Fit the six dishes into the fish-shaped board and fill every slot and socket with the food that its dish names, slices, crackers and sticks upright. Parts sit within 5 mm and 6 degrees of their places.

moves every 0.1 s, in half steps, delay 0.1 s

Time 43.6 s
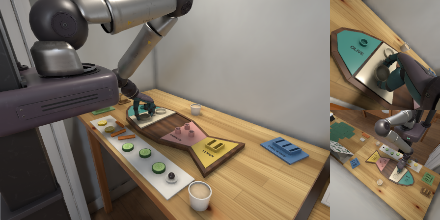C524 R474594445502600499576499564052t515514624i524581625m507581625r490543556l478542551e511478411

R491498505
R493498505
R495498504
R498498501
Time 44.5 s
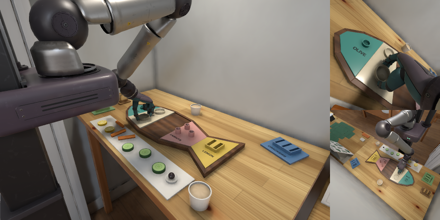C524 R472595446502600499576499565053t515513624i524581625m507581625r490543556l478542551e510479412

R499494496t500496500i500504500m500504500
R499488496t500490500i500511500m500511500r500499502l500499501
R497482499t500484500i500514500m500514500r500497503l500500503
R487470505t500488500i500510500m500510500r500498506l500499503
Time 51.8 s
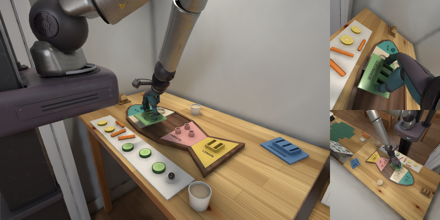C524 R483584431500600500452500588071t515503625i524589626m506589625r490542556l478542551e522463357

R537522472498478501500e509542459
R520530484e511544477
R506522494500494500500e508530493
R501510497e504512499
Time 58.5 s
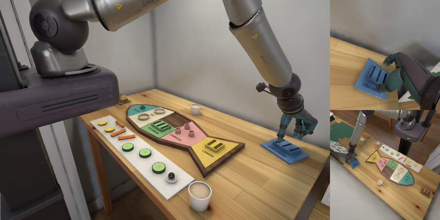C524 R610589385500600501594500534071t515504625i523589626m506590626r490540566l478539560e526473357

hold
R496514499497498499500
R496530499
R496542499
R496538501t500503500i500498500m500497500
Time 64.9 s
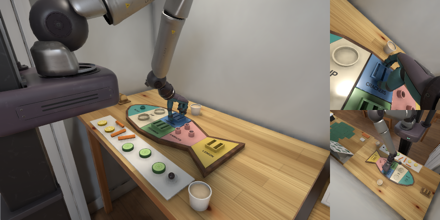C524 R513594442504600501576497565048t515514625i524577625m506577626r489543556l478542551e515463393

hold
hold
hold
R499498498t502520497i499490499m500490498
Rt500507500i500497500m500496500
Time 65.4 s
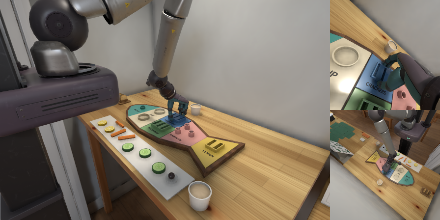C524 R513595442502600499576499565048t515514625i524577625m506577626r489543556l478542551e515463394

R499496498t500499500i500501500m500501500
R499492498t500497500i500503500m500503500
R499486498t500496500i500505500m500505500
R501480496t500486499i500516499m500516499r500498504l501498502
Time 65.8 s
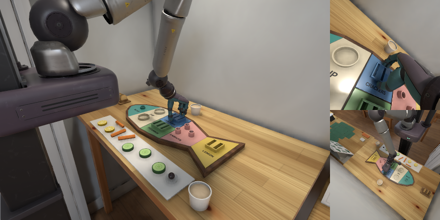C524 R513594442502600499576499565054t516511625i524579626m507579626r489543556l478542551e515462394

R502468482500502500500t500488499i500513499m500514499r500499503l501497503e493470481
R505460462500506500500t500497500i500505500m500505500r500498507l500499504e493460464
R513460429500510500500t499500500i500501500m500501500r500500504l500499503e501460442
R519468400500514500500t500501500r500500503e506466423
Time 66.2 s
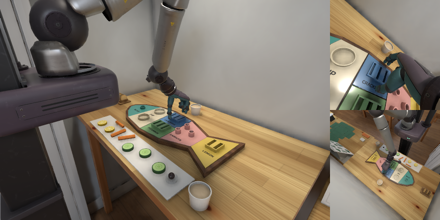C524 R514589439502600499577499563075t515501624i524591625m507592626r490541561l478540555e514458391

R525478380500516500500r500500502l501500502e512474411
R524486372500516500500r500500502l501500502e514482402
R524488372500516500500r500500502
R524490372500516500500r500500502l500500502
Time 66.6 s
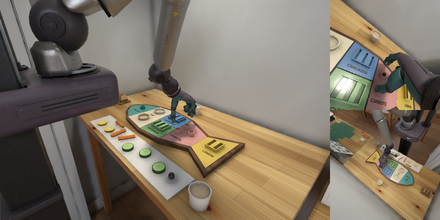C524 R518585419502600499583499556076t515501624i524592625m507592626r490541564l479539557e515452376

R522490373500518500500
R518492372501518502500r500499501l500500502
R513490370501518502500e484486389
R510490369500518500500e476484385
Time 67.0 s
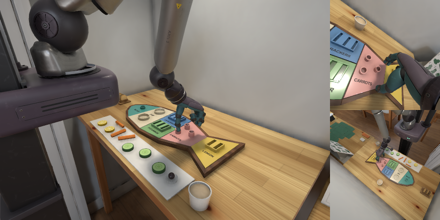C524 R522583396501600499588499547076t515501624i524592625m507592626r490541566l478539559e515450359

R504490369500518500500
R502490370500516500500
R496490372500516500500
R496490372500516500500
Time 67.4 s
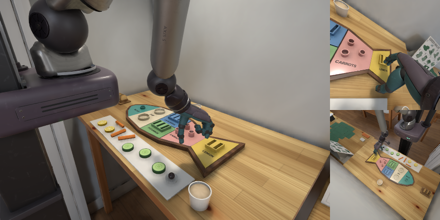C524 R523582374501600500593499538076t515501624i524592625m507592626r490540566l478539560e510447339

R492490371500518500500
R492490371500518500500
R490492372500518500500
R490494378501516502500e421490416
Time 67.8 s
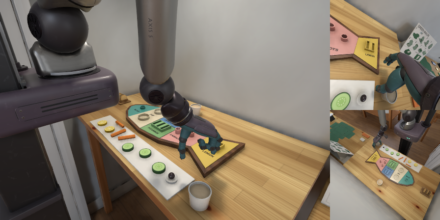C524 R523580351501600500596499528076t515501624i524592625m507592626r490540566l478539560e500444322

R490500395500514500500
R492506418500510500500
R495520444500508500500
R498528465
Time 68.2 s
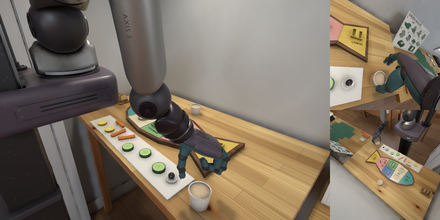C524 R521580334501600500598499520076t515501624i524592625m507592626r490540566l478539560e488443309

R498524484
hold
hold
hold
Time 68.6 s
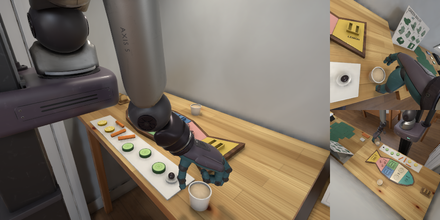C524 R521584330501600500598499519076t515501624i524592625m507592626r490540566l478539560e487447305

hold
hold
R499500503
R498500505
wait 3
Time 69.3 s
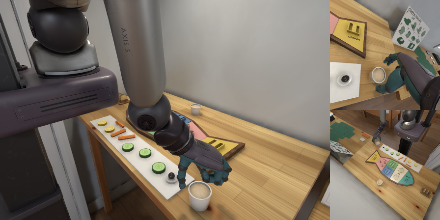C524 R521584331500600500598500519076t515501624i524592625m507592626r490540566l478539560e488447305

R500516500500502500500
R498532501
R499542503
R498542501t500502500i500499500
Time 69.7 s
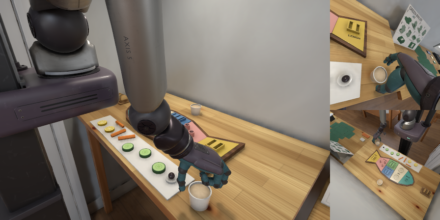C524 R521588331500600500598500518076t515501624i524592625m507592626r490540566l478539560e490449305

R500530500t500507501i500496501m500498500l501500499
R498520501t500506500i500494500m500496500l501500500
R500510500t500512500i500488500m500488500
Rt500510500i500489500m500488500
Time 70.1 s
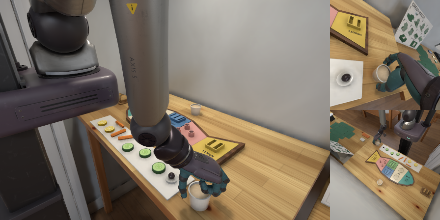C524 R521593331500600500598500518066t515507625i524587626m507589626r490540566l479539559e493455303

Rt500510500i500494500m500488500
R499500503t500498500i500495500m500495500
Rt500501500i500498500m500499500
Rt500507499i499496499m500497498r500500498l500500498
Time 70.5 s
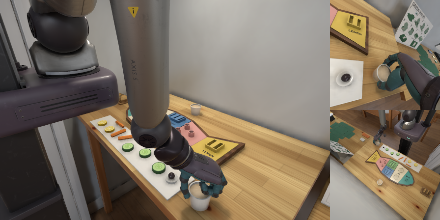C524 R521593331500600500598500518052t515512625i524579626m507579626r490540566l479539560e494456303

Rt501515498i499495499m500496498r500500497l500500497
R498498501t501515498i499494499m500495498l501500497
R498492501t501515498i500492499m500493499r500500497l501501497
R499484503m500492499r500500497
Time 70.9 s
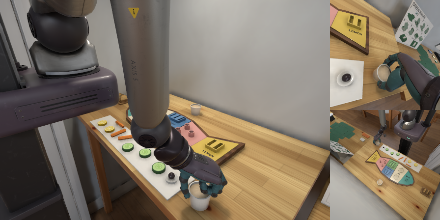C524 R521593331500600500598500518049t515514624i524579625m507579625r490540563l479539557e494456303

R500466513i499491499l500500498
R503452526r500500497l500500498
R508446563
R512454598i499492499r500501497l500501498
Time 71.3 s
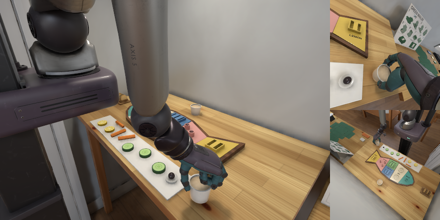C524 R521588333500600500598500518049t515514624i524578625m507578625r490540560l479540554e493452306

R515470624
R515482631
R508488633501498502500t501515498r500501499l500501499
R499490634501494502500e554500604
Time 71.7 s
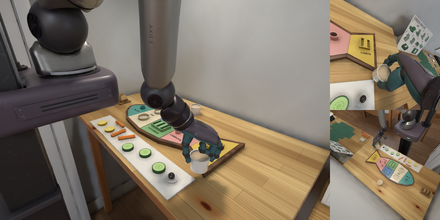C524 R524582354500600500598500518049t515514624i524578625m507578625r490541557l478541552e502446322

R489490634503490501500e544504599
R482490632502488499500r500501499l500501499e537506597
R475490630504486501500
R468490630504486501500
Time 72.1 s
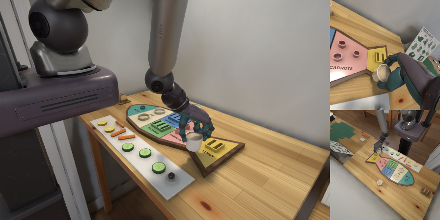C524 R523581377500600501597500523049t515514624i524578625m507578625r490542556l478542551e510446340

R463488628504484501500
R459488627504482501500
R455488624507480502500e506506587
R454490625507480502500e504508582
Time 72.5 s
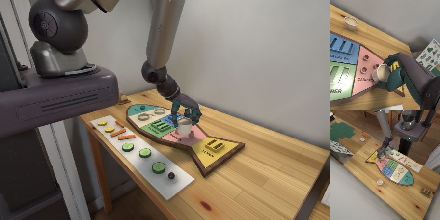C524 R517579400499600503595500533049t515514624i524578625m507578625r490542556l478542551e514447357

R450490622507480502500e499508581
R451490624505478502500e492506586
R451490624505478502500e487504583
R450490622505478502500e484504580
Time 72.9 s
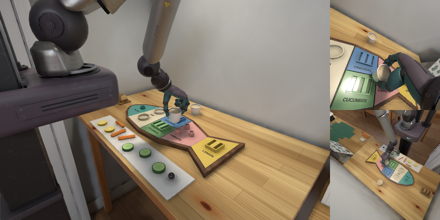C524 R508578422497600507590500544049t515514624i524578625m507578625r490542556l478542551e514448372

R450490622507478502500e481506577
R450488622508480504500e478506574
R452490619506480504500e478508569
R454492614505480502500e479510565
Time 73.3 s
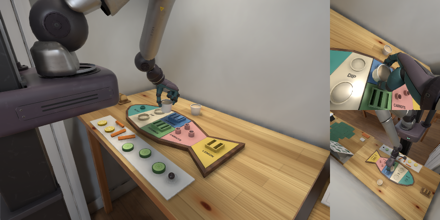C524 R500576444494599509583500555049t515514624i524578625m507578625r490542556l478542551e510449386

R462500596505484502500e484516557
R471506574503488503500e487522547
R481518547503492501500e500528534
R489526527e507534525
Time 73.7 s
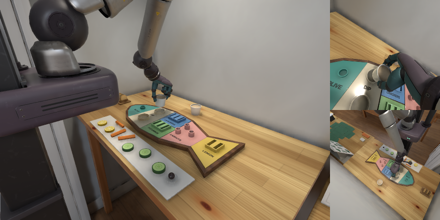C524 R493577460492599511578500563049t515514624i524578625m507578625r490542556l478542551e507452397

R493522511502496499500
hold
hold
hold
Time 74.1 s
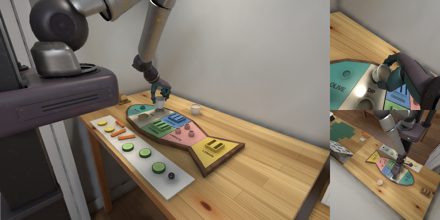C524 R492581463491599511576499565049t515514624i524578625m507578625r490542556l478542551e508456400

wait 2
R501498496
hold
R500498494
R501498496
hold
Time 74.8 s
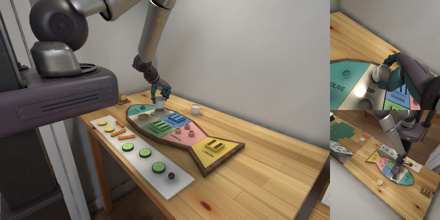C524 R492581463491599511576499565049t515514624i524578625m507578625r490542556l478542551e508456400

hold
R501508496
R498520494
R498526494500502500500
R501522496
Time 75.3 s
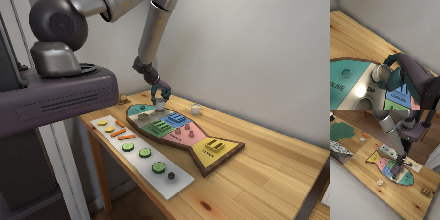C524 R492583462491599511576499565049t515514624i524578625m507578625r490542556l478542551e509458400

R502514495
R505506492
R502504495494500496500
R497506499488500490500
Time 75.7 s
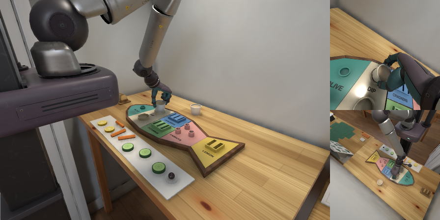C524 R493586462492599511577499564049t515514624i524578625m507578625r490542556l478542551e510461401

R492508507485500486500
R490510508484500485500
R493508505
R496506499494500494500
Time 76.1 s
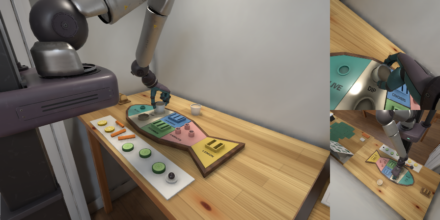C524 R492587463499600502577499564049t515514624i524578625m507578625r490542556l478542551e505460408

R499502498
hold
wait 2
Rt501511499i500494500m499495499
Rt500504500i500498500m500498500
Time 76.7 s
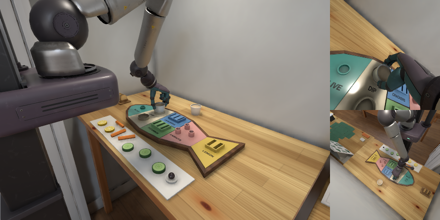C524 R492588463501600500577499564049t515514624i524578625m507578625r490542556l478542551e503461411

R499496498t500499500i500501500m500501500
R499492498t500497500i500503500m501503500
R499486498t500495500i500505500m500505500
R501478496t500499500i500502500m500502500r500499502l500499501
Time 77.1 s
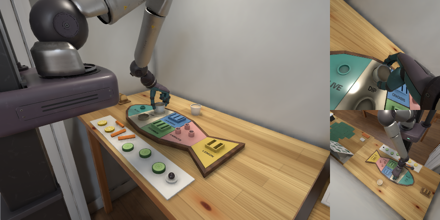C524 R492588463501600500577499564053t515512624i524580625m507580626r490542556l478542551e503460411

R503460497t500493500i500508500m500508500r500498503l500500502
R512440498500506500500t500491500i500510500m500510500r500498506l501498504e486448473
R536436500500522500500t500492500r500500504l501497504
R564444500500540500500r500500503l501498505
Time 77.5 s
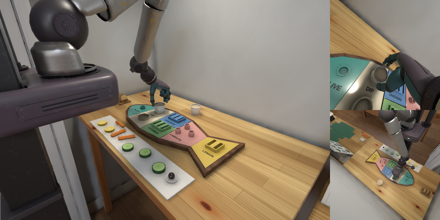C524 R492582463501600500577499563068t515505625i524588626m507588626r490540559l478541553e501455408

R591466505501558502500r500500502l500500503
R607482508501568502500r500500502l500501503
R618494509500574500500r500500502l500500502
R622498507500576500500r500500502e519534510
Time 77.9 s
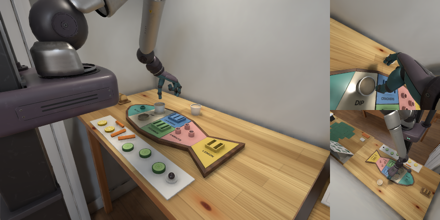C524 R506575464500600501593500538076t515501624i524592625m507592626r490540563l478540558e500450405

R617498507498576501500r500500502e525544510
R610500505500572500500
R595504504500560500500
R577510502500548500500
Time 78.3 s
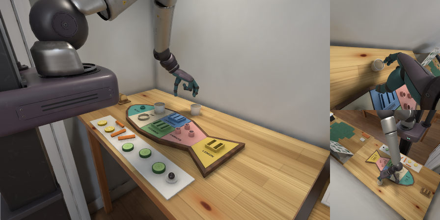C524 R527575466500600500600500493076t515501624i524592625m507593626r490541565l478539559e504456407

R556520501500536500500
R538532499500524500500
R521542499500514500500
R510544499
